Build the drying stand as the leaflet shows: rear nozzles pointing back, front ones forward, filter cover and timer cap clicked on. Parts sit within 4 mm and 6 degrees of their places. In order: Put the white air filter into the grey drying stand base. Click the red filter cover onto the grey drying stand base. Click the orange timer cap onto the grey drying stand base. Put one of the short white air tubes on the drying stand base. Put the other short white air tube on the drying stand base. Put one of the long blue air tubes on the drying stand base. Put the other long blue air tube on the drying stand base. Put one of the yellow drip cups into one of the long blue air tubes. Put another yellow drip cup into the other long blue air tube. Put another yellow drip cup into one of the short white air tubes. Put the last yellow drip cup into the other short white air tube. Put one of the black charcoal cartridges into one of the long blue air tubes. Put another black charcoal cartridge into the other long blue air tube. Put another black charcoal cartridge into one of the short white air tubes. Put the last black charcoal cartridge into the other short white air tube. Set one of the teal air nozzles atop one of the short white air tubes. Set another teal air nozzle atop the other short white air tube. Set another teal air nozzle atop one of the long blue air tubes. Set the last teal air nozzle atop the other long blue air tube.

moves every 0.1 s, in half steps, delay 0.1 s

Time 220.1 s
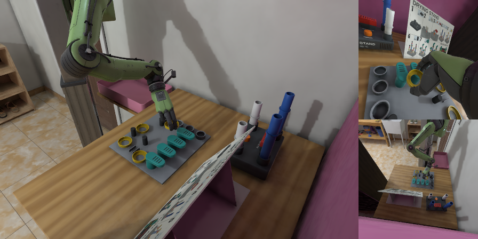C537 R496638427520597488523484404052t515512624i523579625m507579625r490542556e429567412

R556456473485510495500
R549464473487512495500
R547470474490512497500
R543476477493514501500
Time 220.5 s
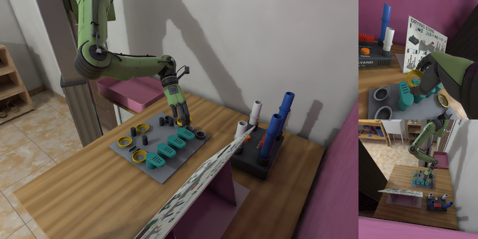C537 R508630421522595476515473405052t515512624i523579625m507579625r490542556e437569414

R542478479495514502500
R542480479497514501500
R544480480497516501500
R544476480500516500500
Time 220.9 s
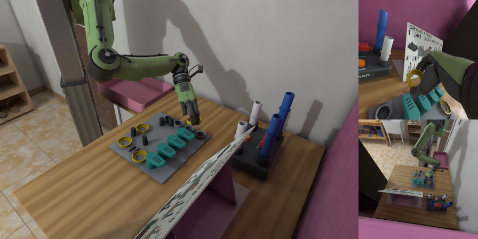C537 R517625416519594470506469405052t515512624i523579625m507579625r490542556e444573418

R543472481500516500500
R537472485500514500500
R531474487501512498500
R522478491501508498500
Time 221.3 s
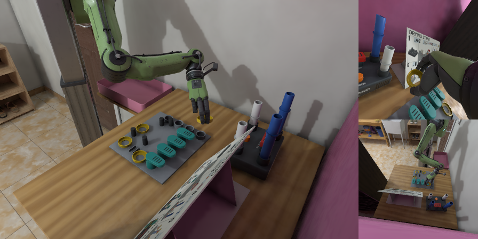C537 R526620412515594469495469405052t515512624i523579625m507579625r490542556e452576423

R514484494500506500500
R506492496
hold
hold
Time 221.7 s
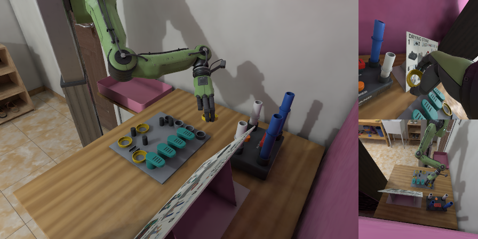C537 R529617411513594468490469405052t515512624i523579625m507579625r490542556e456576424

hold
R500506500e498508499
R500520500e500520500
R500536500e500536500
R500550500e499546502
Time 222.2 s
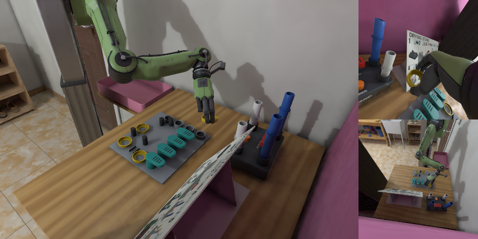C537 R529620411513594468491469405052t515512624i523579625m507579625r490542556e456578424

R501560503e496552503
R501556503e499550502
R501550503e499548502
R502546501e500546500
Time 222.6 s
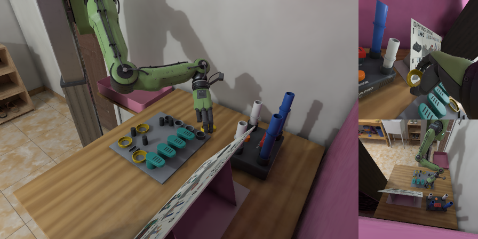C537 R529631411514594469491470405052t515512624i523579625m507579625r490542556e455588425

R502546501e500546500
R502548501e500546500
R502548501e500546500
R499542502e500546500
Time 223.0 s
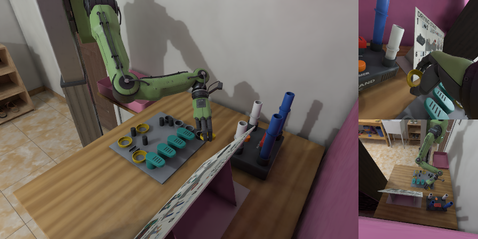C537 R529641411514594469491470405052t515512624i523579625m507579625r490542556e455598424

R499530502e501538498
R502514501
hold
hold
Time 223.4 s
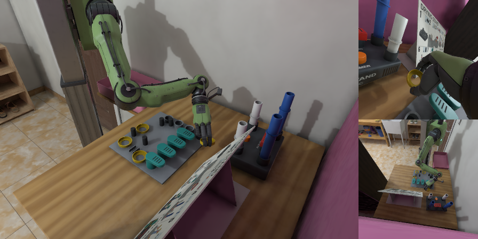C537 R530646411514594468491469405052t515512624i523579625m507579625r490542556e456606424

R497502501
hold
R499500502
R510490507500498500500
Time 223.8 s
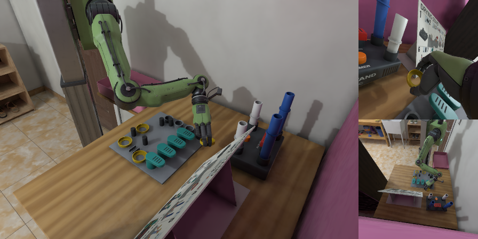C537 R529646411514594468491469405052t515512624i523579625m507579625r490542556e456605424

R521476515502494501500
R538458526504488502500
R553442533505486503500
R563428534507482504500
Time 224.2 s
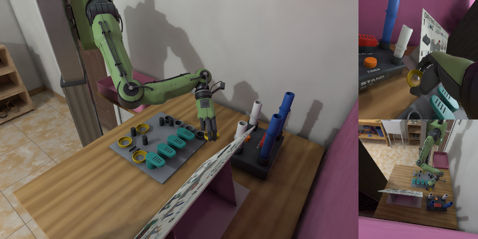C537 R535640415514595471496472404052t515512624i523579625m507579625r490542556e459605425

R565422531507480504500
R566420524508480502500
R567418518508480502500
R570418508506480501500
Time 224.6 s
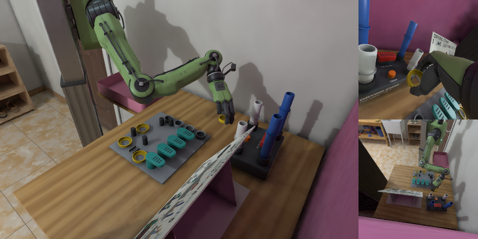C537 R549624421515596479510477403052t515512624i523579625m507579625r490542556e469603430

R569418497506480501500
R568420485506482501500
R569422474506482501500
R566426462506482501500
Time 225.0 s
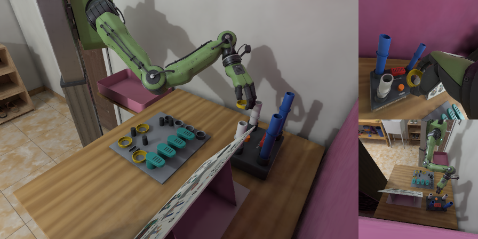C537 R563608420516598486523482404052t515512624i523579625m507579625r490542556e481597435

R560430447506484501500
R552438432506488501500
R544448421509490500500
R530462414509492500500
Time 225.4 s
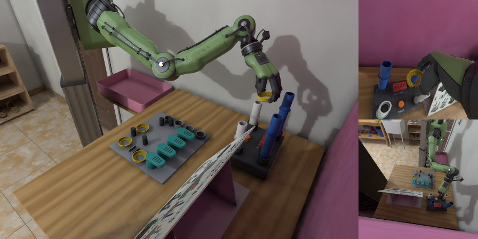C537 R574595411516598492533487406052t515512624i523579625m507579625r490542556e491585439

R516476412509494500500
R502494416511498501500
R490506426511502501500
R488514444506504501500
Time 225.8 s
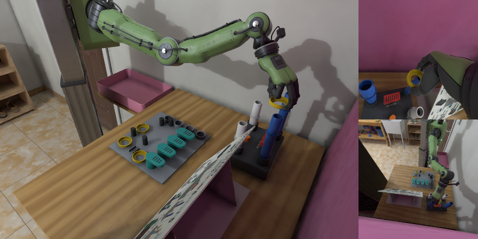C537 R578590392514599502537496407052t515512624i523579625m507579625r490542556e496571439

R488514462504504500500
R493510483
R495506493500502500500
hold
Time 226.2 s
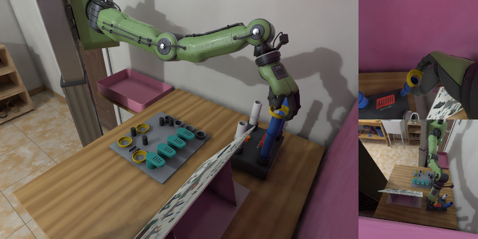C537 R576592385514599505535500406052t515512624i523579625m507579625r490542556e496566437

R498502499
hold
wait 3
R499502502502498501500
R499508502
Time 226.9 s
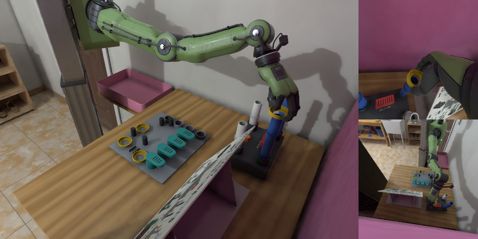C537 R576593385514599504534499406052t515512624i523579625m507579625r490542556e496566437

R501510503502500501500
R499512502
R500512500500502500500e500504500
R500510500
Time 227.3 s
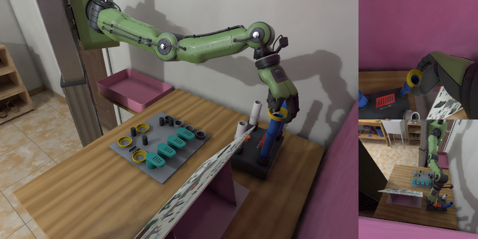C537 R576595385513599505535501406052t515512624i523579625m507579625r490542556e496567437

R500504500500502500500
hold
hold
hold
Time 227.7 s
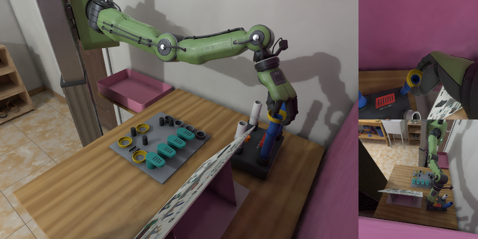C537 R576596385512599505533501406052t515512624i523579625m507579625r490542556e496567438

hold
R499506502500502500500
R499516502500504500500
R502526501500506500500
R500532500500506500500
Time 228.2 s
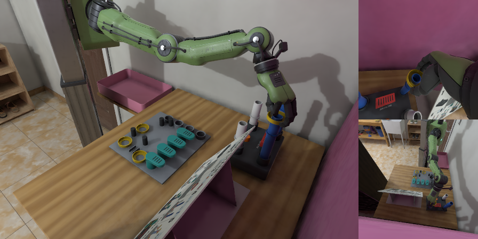C537 R575599385513599505532501405052t515512624i523579625m507579625r490542556e496567438

R500534500500506500500
R499534502500506500500
R499532502
R499532502500504500500
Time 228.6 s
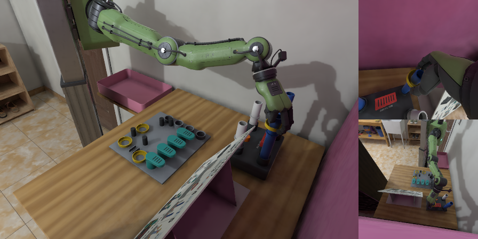C537 R575606385513599505528501404052t515512624i523579625m507579625r490542556e496570438

R500524500
R500518500500502500500
R500508500
hold
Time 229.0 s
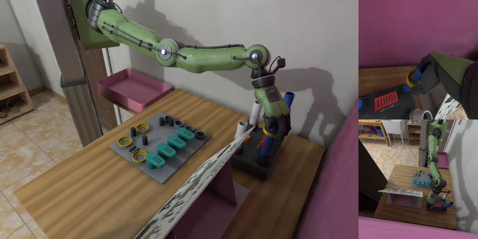C537 R576610385513599504526501403052t515512624i523579625m507579625r490542556e496572439

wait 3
Rt501511499i500496499m499495499r500501500
Rt500504500i500499500m500498500r500501500
Rt500499500i500501500m500501500r500499500
Rt500498500i500502500m501502500r500499500
Rt500497500i500503500m500503500
Rt500496500i500504500m500504500
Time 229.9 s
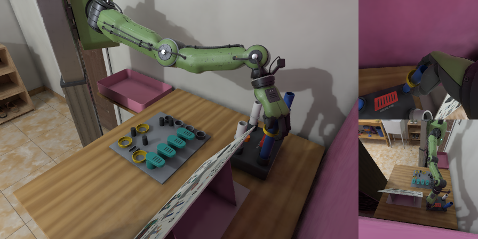C537 R575610385513599504526501403055t515510624i524581625m507580625r490542556e496572439

Rt500492500i500509500m500510500r500499504
Rt500494500m500509500r500498506
Rr500498506
Ri500502500r500499506
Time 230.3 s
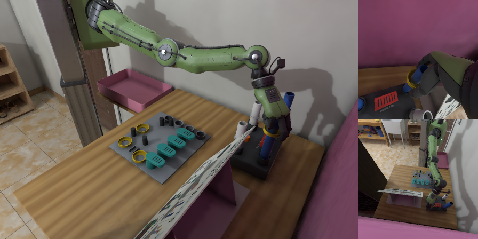C537 R576611385513599504526501403070t515503624i524589625m507589625r490541559e496572439

R500498500r500500504
R500488500
R500476500500498500500
R500464500500496500500r500500501
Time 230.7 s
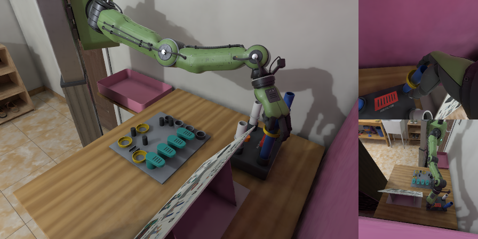C537 R576610385513599504526501403074t515502624i524591625m507591625r490540565e496572439

R500456500500494500500
R500446500500492500500
R499444502500490500500
R499452502500490500500
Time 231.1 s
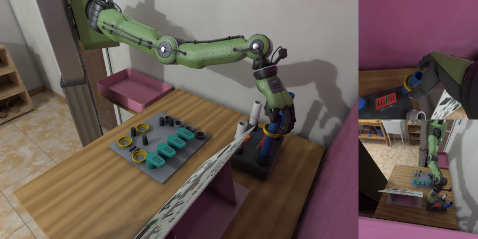C537 R576601385513599505530501405074t515502624i524591625m507591625r490540566e496569438

R499468502500492500500
R500482500
hold
hold
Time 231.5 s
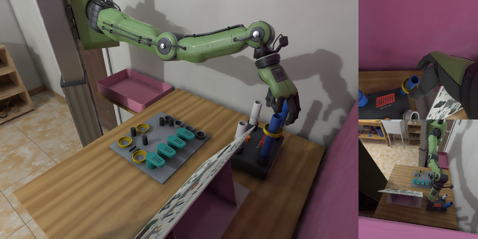C537 R576594385513599506535501406074t515502624i524591625m507591625r490540566e496565437

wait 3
R500496500
R500486500e500488500
R500472500e500474500
R500462500e500462500
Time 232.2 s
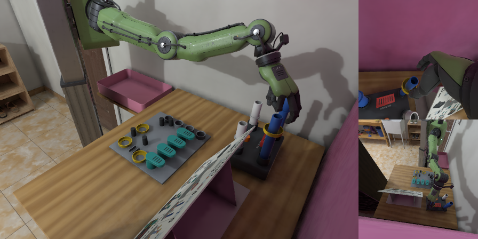C537 R576592385513599506535501406074t515502624i524591625m507591625r490540566e496565437

R499454502e500458500
R499446502e500454500
R500444500e500452500
R500446500e500452500
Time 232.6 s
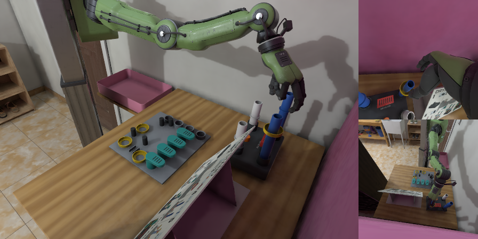C537 R575583385513599506535501406074t515502624i524591625m507591625r490540566e496556437

R500452500e500454500
R500452500e500454500
R502454501e500454500
R502452501e500454500
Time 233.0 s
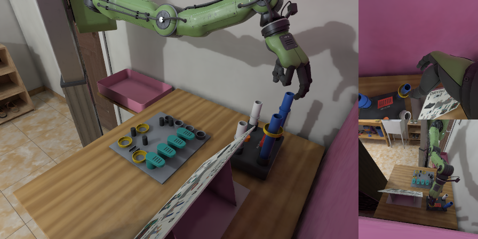C537 R575572385513599506535501406074t515502624i524591625m507591625r490540566e496546437

R500454500e500454500
R500450500e500454500
R500450500e500454500
R500452500e500454500
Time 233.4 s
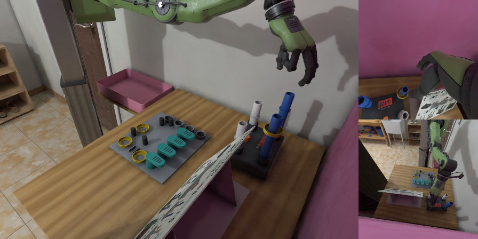C537 R575562385513599506535501406074t515502624i524591625m507591625r490540566e496536437

R500452500e500454500
R502452501e500454500
R502450501e500452500
R500452500e500454500
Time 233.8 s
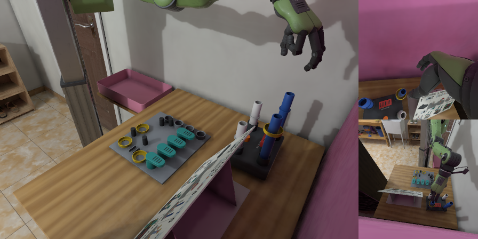C537 R575552385513599506535501406074t515502624i524591625m507591625r490540566e496526437

R500452500e500454500
R500454500e500454500
R500460500e500456500
R502470501e500464500
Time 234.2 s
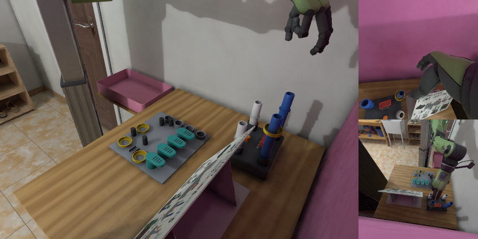C537 R575542385513599506535501406074t515502624i524591625m507591625r490540566e496516437

R502482501e500478500
hold
hold
R502502501498500499500
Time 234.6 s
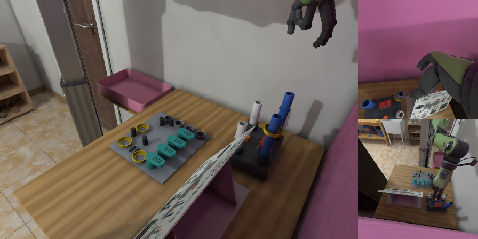C537 R576539385513599506535501406074t515502624i524591625m507591625r490540566e496511437

R508516502494500499500
R517538506487498495500
R526566511479496494500
R530588515474492489500t500501500i500499500
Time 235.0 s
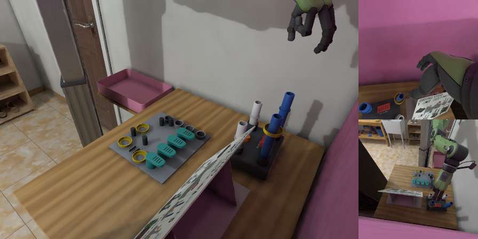C537 R578544385515599499536494407074t515502624i524591625m507591625r490540566e496514438

R526602520472488488500t500502500m500499500
R516604522475482487500
R507602526477476488500t500501500
R496598530480472490500
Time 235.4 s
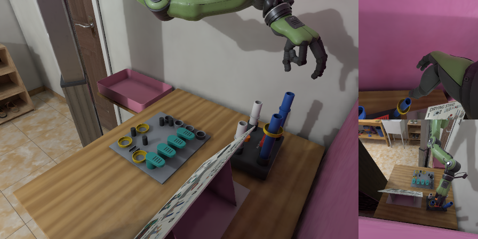C537 R583565389524596483544474414071t515504624i524590625m507590625r490540566e490531438

R488594532482470491500
R483590534485466495500
R477586537488464496500
R469582540489464499500
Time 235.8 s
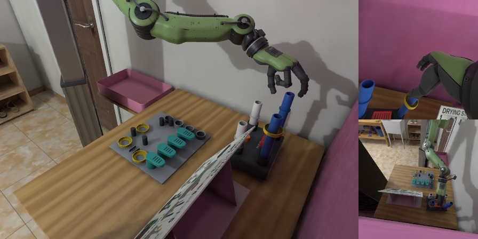C537 R580584395533592478560461430071t515504624i524590625m507590625r490540566e477544433

R463578542491464500500
R458572544493464501500
R451570545494464504500
R446570545496464504500
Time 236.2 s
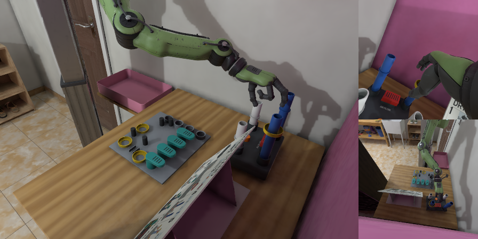C537 R573599404538591481576458450071t515504624i524590625m507590625r490540566e465550428

R439568545496462507500
R433564544496462507500
R426560544498462508500
R420558543500464509500
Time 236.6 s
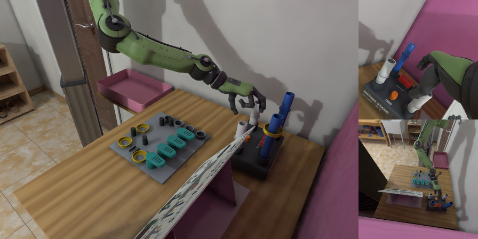C537 R560613413538592489588461473071t515504624i524590625m507590625r490540566e453551423

R414556542499464511500
R409554539499464511500
R405550537499464511500
R400546534501464512500
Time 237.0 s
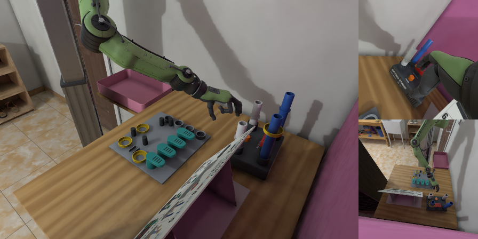C537 R543625421533594497594467498071t515504624i524590625m507590625r490540566e443549419

R396542528501466512500
R393538525503466513500
R391534521503468513500
R390530518503470513500
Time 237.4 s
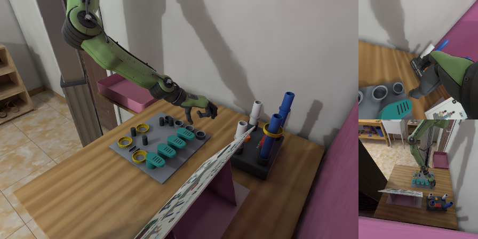C537 R521633427525597505594475521071t515504624i524590625m507590625r490540566e434546415

R390526514503472513500
R388522508505474512500
R386520503505476512500
R386518499505478512500
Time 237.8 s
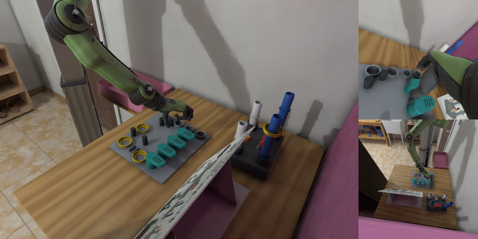C537 R498639430516598511590481538071t515504624i524590625m507590625r490540566e426541412

R386514496503482513500
R386512491503484513500
R386510485503488513500
R387510479504490511500
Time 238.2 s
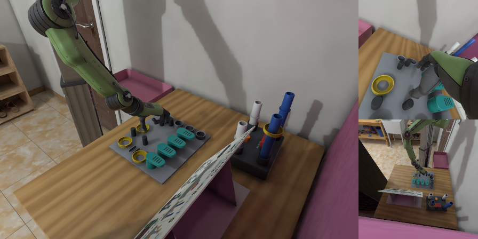C537 R475643428506599514586488549071t515504624i524590625m507590625r490540566e418536410

R390512474502496510500
R395516469499502511500
R419520475498510508500
R443524480499516506500
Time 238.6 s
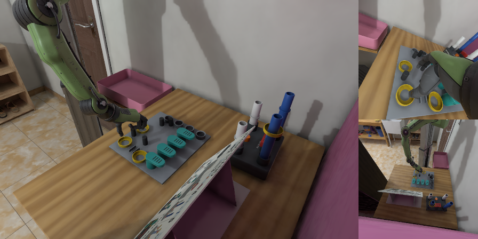C537 R452646423499599515586493550071t515504624i524590625m507590625r490540566e410533410

R471522487498516504500
R488516494499512502500
R500508500
R500504500
